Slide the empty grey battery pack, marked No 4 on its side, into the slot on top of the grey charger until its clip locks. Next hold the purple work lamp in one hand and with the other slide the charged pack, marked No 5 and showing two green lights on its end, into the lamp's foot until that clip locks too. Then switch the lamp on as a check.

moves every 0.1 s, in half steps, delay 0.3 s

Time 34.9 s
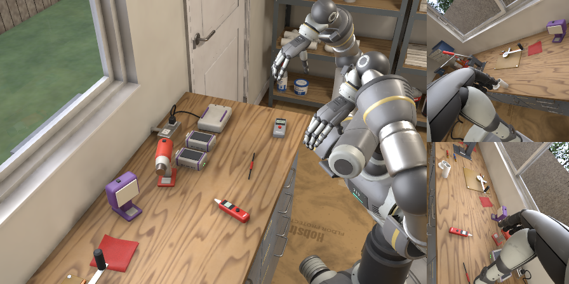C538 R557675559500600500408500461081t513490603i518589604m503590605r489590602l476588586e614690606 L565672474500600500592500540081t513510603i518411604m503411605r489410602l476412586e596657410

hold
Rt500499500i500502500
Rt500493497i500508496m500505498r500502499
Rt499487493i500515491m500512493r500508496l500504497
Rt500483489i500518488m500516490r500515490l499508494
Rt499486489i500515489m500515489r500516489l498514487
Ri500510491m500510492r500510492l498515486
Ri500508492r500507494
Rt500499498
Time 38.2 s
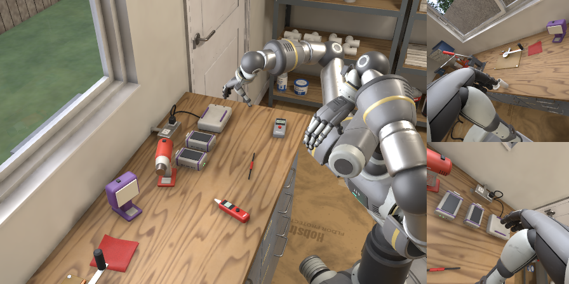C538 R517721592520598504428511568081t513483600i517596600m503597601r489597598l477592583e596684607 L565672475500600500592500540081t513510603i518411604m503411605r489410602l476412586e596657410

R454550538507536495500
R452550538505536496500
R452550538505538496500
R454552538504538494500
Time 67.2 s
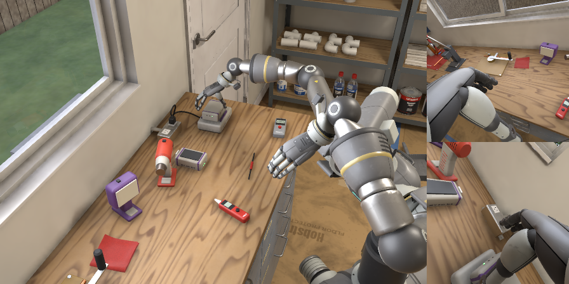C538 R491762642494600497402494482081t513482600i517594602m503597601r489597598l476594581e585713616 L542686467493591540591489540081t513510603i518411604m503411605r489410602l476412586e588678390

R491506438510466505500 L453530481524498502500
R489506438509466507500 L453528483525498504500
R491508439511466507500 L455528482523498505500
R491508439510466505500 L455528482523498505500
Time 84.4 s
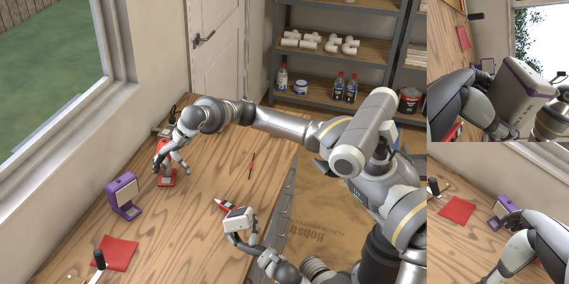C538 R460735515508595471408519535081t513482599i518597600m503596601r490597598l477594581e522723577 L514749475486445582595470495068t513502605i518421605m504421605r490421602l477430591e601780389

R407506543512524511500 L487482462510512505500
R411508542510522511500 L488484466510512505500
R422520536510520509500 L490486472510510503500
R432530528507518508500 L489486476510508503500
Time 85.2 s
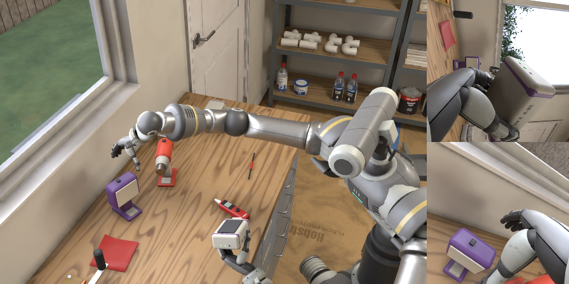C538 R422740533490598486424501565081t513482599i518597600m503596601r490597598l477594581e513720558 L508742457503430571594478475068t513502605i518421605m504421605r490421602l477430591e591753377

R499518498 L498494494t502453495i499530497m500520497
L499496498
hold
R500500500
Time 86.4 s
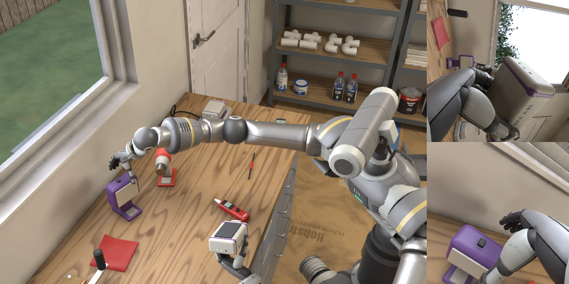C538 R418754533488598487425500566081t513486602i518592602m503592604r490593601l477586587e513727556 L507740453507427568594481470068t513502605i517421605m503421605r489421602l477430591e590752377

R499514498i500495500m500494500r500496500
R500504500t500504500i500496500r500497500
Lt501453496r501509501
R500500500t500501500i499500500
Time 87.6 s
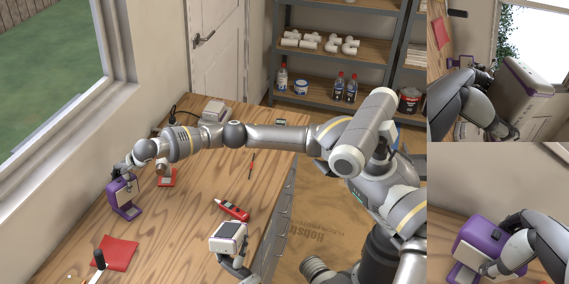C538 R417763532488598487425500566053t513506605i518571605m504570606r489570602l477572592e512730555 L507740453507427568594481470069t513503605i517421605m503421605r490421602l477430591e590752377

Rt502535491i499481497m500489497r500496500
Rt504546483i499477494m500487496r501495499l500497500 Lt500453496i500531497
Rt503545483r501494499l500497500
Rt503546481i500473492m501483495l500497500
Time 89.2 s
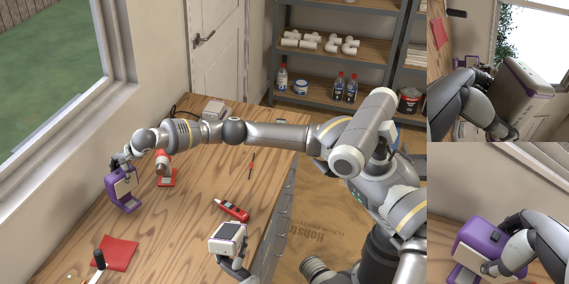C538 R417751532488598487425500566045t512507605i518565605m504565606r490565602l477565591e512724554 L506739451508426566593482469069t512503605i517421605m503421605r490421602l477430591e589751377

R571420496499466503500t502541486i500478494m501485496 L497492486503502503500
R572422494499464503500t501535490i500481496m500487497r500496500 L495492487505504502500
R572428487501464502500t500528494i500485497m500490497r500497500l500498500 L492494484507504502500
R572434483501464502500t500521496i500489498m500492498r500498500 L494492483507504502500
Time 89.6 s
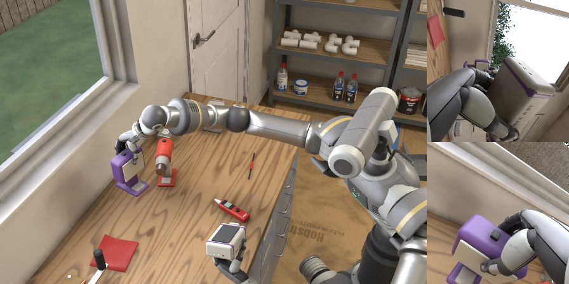C538 R427732531489598485415499552044t513509605i517565605m503565606r489565602l477565591e516718564 L505738449510423564593484466069t512503605i517421605m503421605r489421602l477430591e589750377

R574438474499464503500t499517498i500492499m501493499r500499500 L496490482507504502500
R573442466498464501500t499515498i500493499m500494498l500499500 L496488482505504502500
R569450456498464501500t500520497i500491498m500493498 L494490483505504502500
R568456453499464503500t501530495i500487498m500491498r500497499l500498500e507486508 L494492483507504502500
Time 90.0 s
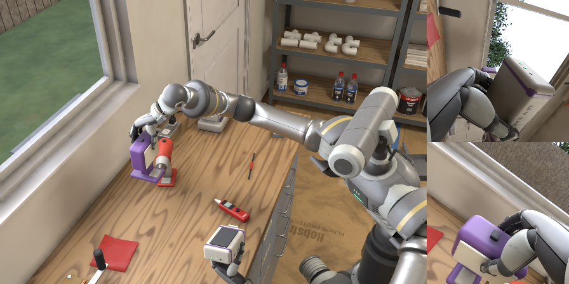C538 R443717529491598483404497528044t513508605i518565605m503565606r489565602l477564591e521716574 L504737445513421560592487463069t512503605i517421605m503421605r489421602l477430591e587750378

R568460446499464503500t503541488i499480495m501487496r501496499e503486503 L495492485507504502500
R568462442499464503500t504546484i499477494m501485496r501495499l500497500e498488494 L495490485505504502500t503454496
R568468434499464503500e493490486 L495492485505504502500
R566472430499466503500t503543485e491488480 L495490487505504502500
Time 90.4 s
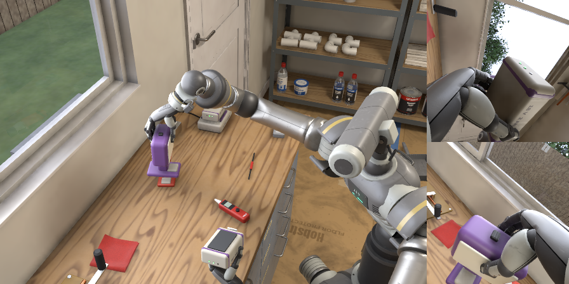C538 R458706520495598480400495501045t512508604i518565605m503565606r489565602l477564591e523713577 L502735441516418555591490459069t512503605i517421605m503421605r489421602l477430591e586750379

R568474427500466500500t502540487i500479495m500486496r500496499l501497500e486490473 L498492488505504502500
R566476423499464503500t500534491i500482496m500488497r500497500e485488469 L496492489505504502500
R564480422499464503500t499527494i500486497m500490497r500498500l501498500e483490464 L495494487
R564478424499464503500t498522496i500489498m501492498l500499500e484486461 L496492489503502501500
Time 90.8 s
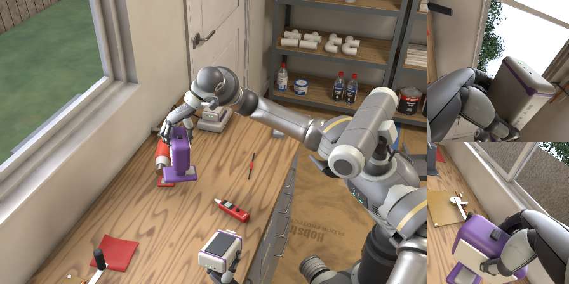C538 R473699506498598479403493475044t514509605i517565605m503565606r490565602l477564591e522711575 L501734438519416551590494456069t513503605i517421605m503421606r489421602l477430591e585750379

R568476423499464503500t498518498i500491499r500499500e485484457 L499492490505502502500
R567478421499464503500t498517498m501493498e485482450 L499494492505502502500
R564480422499466503500t499523496i500490498 L497494491503502501500
R562480425499466503500t501533493i500486497m500491498r500497499 L497494491503502501500
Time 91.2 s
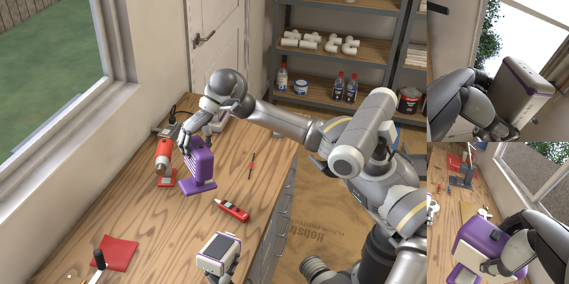C538 R487695489502598478414491450044t513508604i517565605m503565606r489565602l477564591e518709567 L500733435521415548589496454069t513503605i517421605m503421606r489421602l477430591e584750380

R558480431501468502500t503543486i500480495m500487496r500496499l500498500 L498494494503502501500
R553482439500472500500t504547484i500477494m500486496r500495499 L498494494503502501500
R545484448498476501500t504545484 L498494494503502501500
R538486457499480503500t503543486i499478495 L498494494503502501500
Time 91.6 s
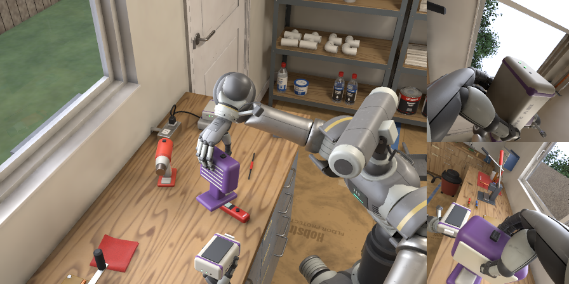C538 R501691472506598479430489430045t512508604i517565605m503565606r489565602l477564591e515705556 L499732433523414545588498453069t513503605i517421605m503421606r489421602l477430591e583750381

R528488467499484503500t502538490i499481496m501488497r501496500 L500494494
R523490475498488501500t500531493i500484497m501489497r501497500
R514494486t499525496i500487498m501491498r500498500 L499496498500500500500
Rt499519497i500490498m500493498
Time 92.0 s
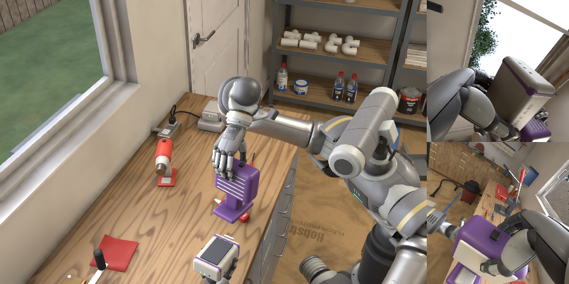C538 R511688460508598480444488418044t513509605i518565605m503565606r489565602l477564591e513703545 L499731431524413543587500451069t513503605i517421605m503421606r489421602l477430591e582750382

Rt499517498i500492499m500494499r500499500l500499500
Rt499519498
Rt501529495i500487498m500491498r500498499 Lt500454496r501508501
Rt503541488i499481495m501488496r500496499l500498500
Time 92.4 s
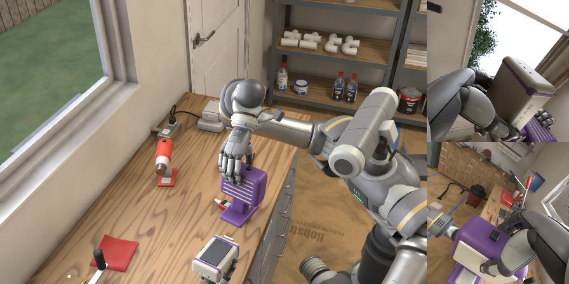C538 R514687457509598480449488415045t513508605i518565606m504565606r489565602l477564591e513702542 L499731430524413543587500451069t513503605i517421605m503421606r489421602l477430591e582750382

Rt503546484i499477494m501486495r500495499 L503498501
Rt503544485i500478494l501497500 L503496501
Rt503541487m500486496 L503496501r500507500
Rt502538489i500481495m500488496r501496499
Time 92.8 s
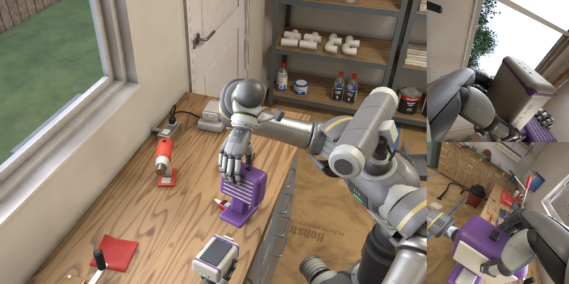C538 R514687457509598480449488415044t513508605i518565606m503565606r489565602l477564591e513702542 L498731430524413543587500451069t513503605i517421605m504421606r490421603l477430591e582750382

Rt500532492i499484496m500490497r501497500l500498500
Rt499525495i499487498m500491498r500498500l500499500
Rt501537490i499482496m501488497r500497499l500498500 L505496509501502502500
Rt503549481i500475493m501485495r500495499 L511492526501504504500
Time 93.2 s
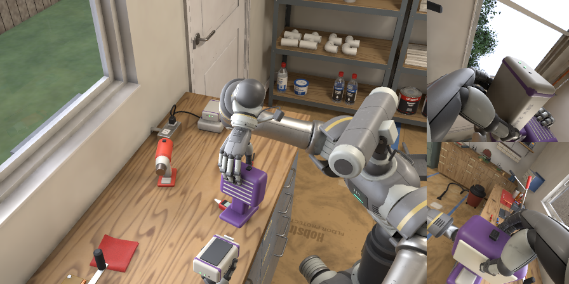C538 R514687457509598480449488415044t513508605i518565606m503565606r489565602l478564591e513702542 L499731431524413543587500451069t513503605i517421605m504421606r490421603l477430591e582749382

Rt504549480i500474492m501484495l500497500 L515488541501506504500
L517484547501506504500
R503496501 L515486543501504504500
Rt503548481 L513488536501504504500
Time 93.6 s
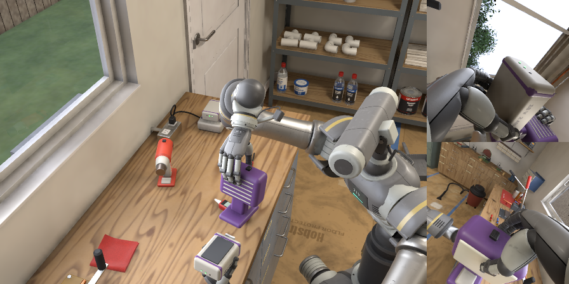C538 R514687457509598480449488415044t513509605i518565605m504565606r489565602l477564591e513702542 L500731433526413542586502450069t513503605i517421605m504421606r489421603l477430591e581750382

L509492525
hold
hold
L502496499
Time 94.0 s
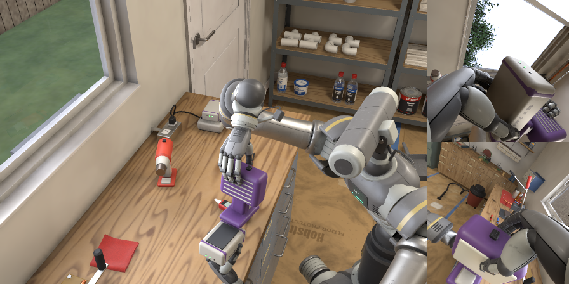C538 R514687457509598480449488415043t514509605i518565605m504565606r489565602l477564591e513702542 L503728442530413540584504447069t513503605i517421605m504421606r489421603l477430591e580751383

hold
L506494506
L515492518499502498500
L522490526
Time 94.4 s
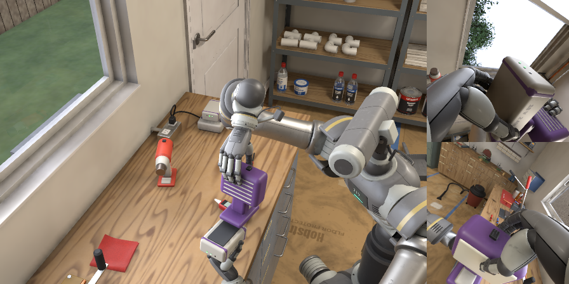C538 R514687457509598480449488415043t514509605i518565605m504565606r489565602l477564591e513702542 L503728443530413539584505446069t513503605i517421605m504421606r489421603l477430591e580751384

L526492531
L527496533497500499500
L524500532
L520500527e500502500
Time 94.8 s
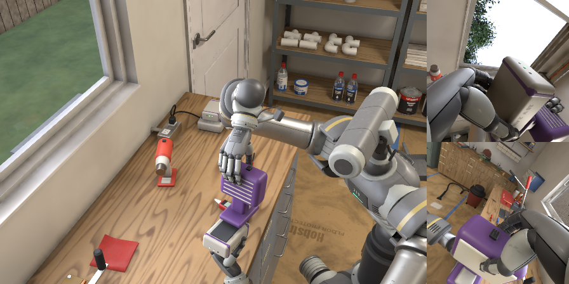C538 R514687457509598480449488415043t514509605i518565605m504565606r489565602l477564591e513702542 L506727446529413539584504446069t513503605i517421605m504421606r489421603l477430591e581751383

L516498522e498502501
L513498519e498502501
L509498514e499502503
L508498512e499502503
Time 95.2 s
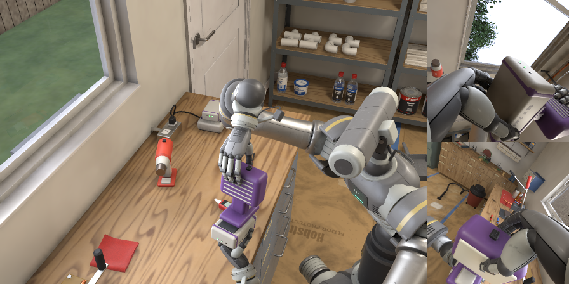C538 R514687457509598480449488415043t514509605i518565605m504565606r489565602l477564591e513702542 L511727453529413540584503446069t513503605i517421605m504421606r489421603l477430591e583752382

L508498510e501502502
L508500510e498504501
Rt502548481r501494499l501497500e501494504 L508498510e498502501
L507498508e498502501
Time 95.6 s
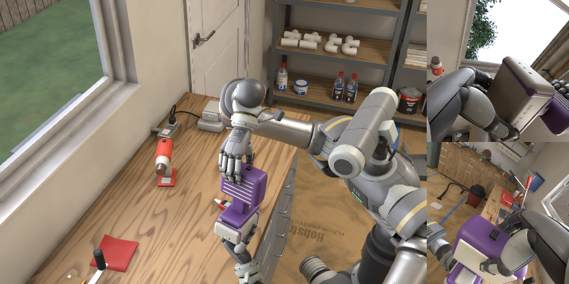C538 R514687457509598480449487415043t514509605i518565605m504565606r489565602l477564591e513702542 L513727456529413540584503446069t513503605i517421605m504421606r489421603l477430591e583753382

Le501500502
hold
hold
L501498502500500500500
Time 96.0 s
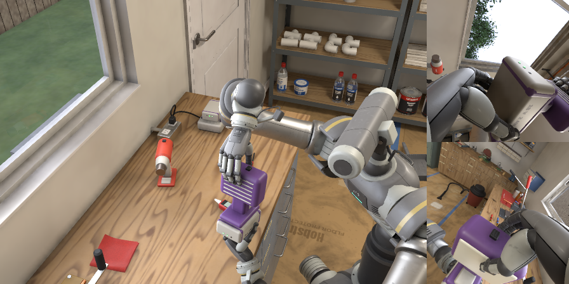C538 R514687457509598480449488415043t514509605i518565605m504565606r490565602l478564591e513702543 L514727458529413540584503446069t513503605i518421605m504421606r490421603l477430591e583753382

L500498500
L499496496
L498496494
L498496494
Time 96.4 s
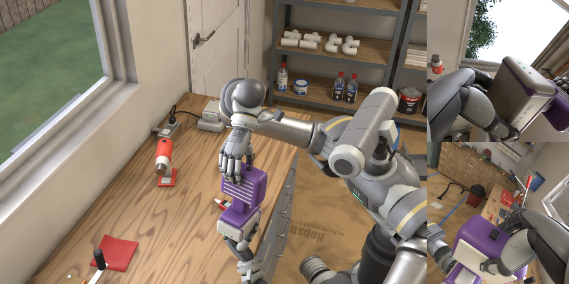C538 R514688457510598480449488415043t514509605i518565605m504565606r490565602l478564591e513702543 L514727458529413540584503446069t513503605i518421605m504421606r490421603l477430591e583754383

R501498502 L499498498
L503498503
L505498507
Lt502454496i500532497m499520498
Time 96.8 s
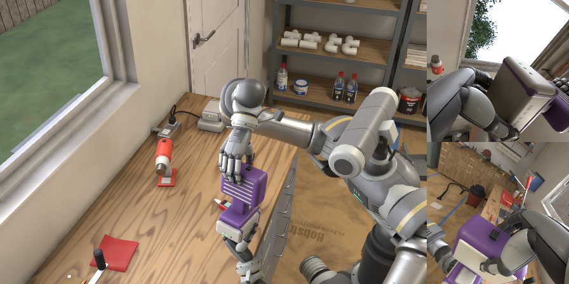C538 R514687457509598480449487415043t514509605i518565605m504565606r490565602l478564591e513702543 L514727457529413540584503446069t513503605i518421605m504421606r489421603l477430591e583753383

hold
hold
L502500499t500477501i500516500m500510499r500504500
Lt499500500i499500500m501500500r500499500
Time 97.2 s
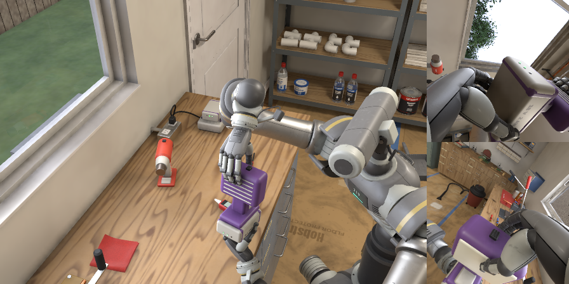C538 R514687457509598480449487415043t514509605i518565605m504565606r490565602l478564591e513702543 L514727457529413540584503446069t513503605i518421605m503421606r489421603l477430591e583754383

Lt500501500i500499500m501499500l500499500
L501498502m500499500r500499500
Lt500499500i501500500r500499500l500498500
Lm500499500r500499500l500498500
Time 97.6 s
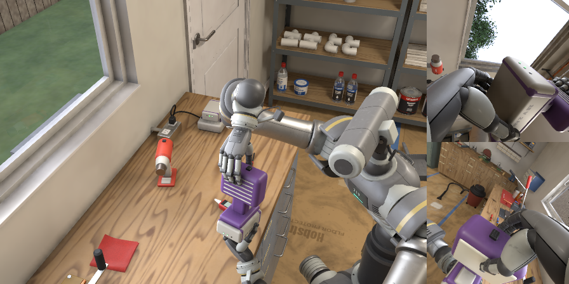C538 R514688457509598480449488415043t514509605i518565605m504565606r490565602l478564591e513702543 L514728457529413540584503446071t513504604i517421605m503421606r489421602l477430591e583754383

Lt499503498i500496500m500495500r500495500l500495500
Lt501513493i500491499m500487498r500488498l500492498
Lt500518491i500483494m500485496r500486496l500491496
Lt498512494i500489495m500490496r500490496l500492496
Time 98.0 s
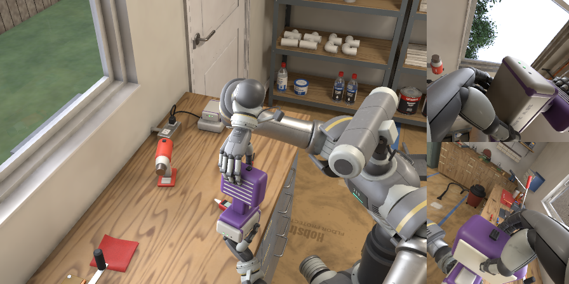C538 R514688457509598480449488415043t514509605i518565605m504565606r490565602l478564591e513702543 L514727457529413540584503446075t512507604i518419605m503419606r489419602l477428591e583754383

Lt500504497i500495497l499488494
Lt501499501l500489494
Lt501498502l499489493
Lt501499501i500501500
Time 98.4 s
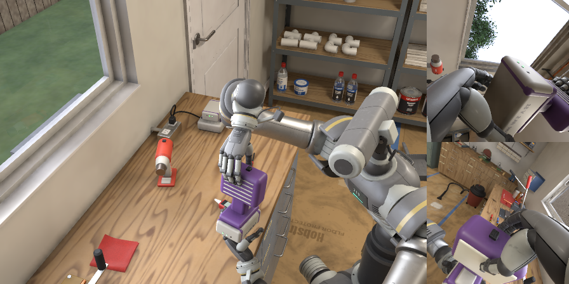C538 R514688457509598480449488415043t514509605i518565605m504565606r490565602l478564591e513702543 L514727457529413540584503446081t512523596i518404600m503404602r489405599l477420590e583754383

Lt501498501
Lt501497501
Lt500497501
Lt499498501
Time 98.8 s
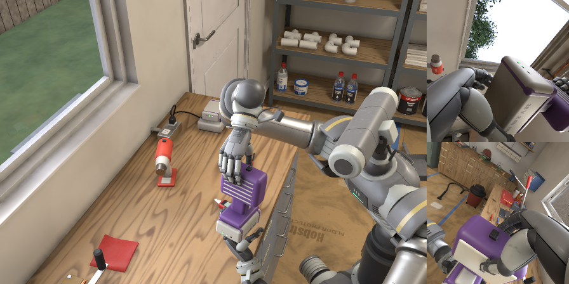C538 R514688457509598480449488415043t514509605i518565605m504565606r490565602l478564591e513702543 L514727457529413540584503446081t513521598i518404600m503403601r489403598l476406582e583754383

hold
hold
L497516491
L491534482
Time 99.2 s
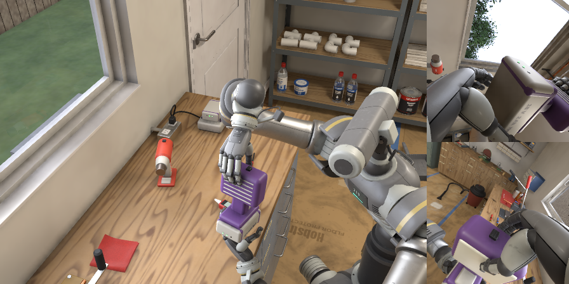C538 R514688457509598480449488415043t514509605i518565605m504565606r490565602l478564591e513702543 L514727457529413540584503446081t513518599i518404600m503403601r489403598l476405581e583754383

L485552476
R499496503 L482558474
R487498517500506500500 L484556474
R474502535500514500500 L488548477
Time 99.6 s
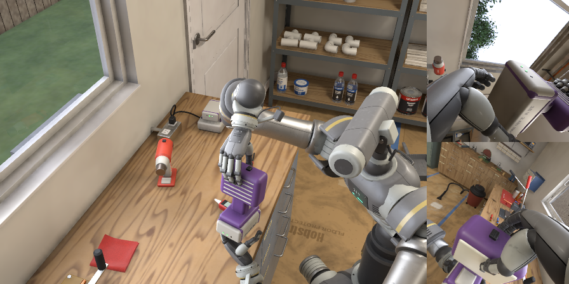C538 R514688457509598480449488415043t514509605i518565605m504565606r490565602l478564591e513702543 L513731455529413540584503446081t512517599i518404600m503403601r489403598l476405581e583755383

R459506553499522498500 L490538482
R448506567499528498500 L492530488
R438508577499532498500 L495516493
R433512581499534498500t501548481 L499504498
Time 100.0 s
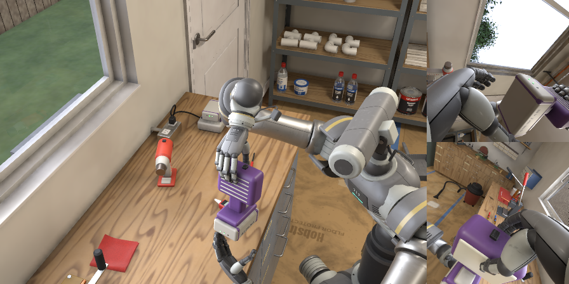C538 R511689460508598480445488418043t514509605i518565605m504565606r490565602l478564591e513703546 L509743450529413540584503446081t512517599i518404600m503403601r489403598l476405581e582759386

R434514583499534498500
R434514583499534498500e519514559
R434514583499536496500e523510558
R433512581499536496500
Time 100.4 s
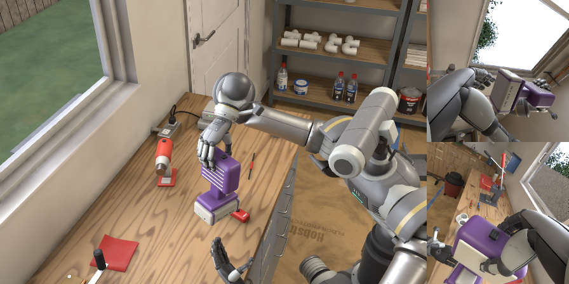C538 R498692476506597478427489432043t513509605i518565605m504565606r490565602l478564591e515707559 L508747448529413540584503446081t512517599i518404600m503403601r489403598l476405581e581760387

R433512581499534498500
R433514581499534498500
R431516580499536498500
R432518577499536498500
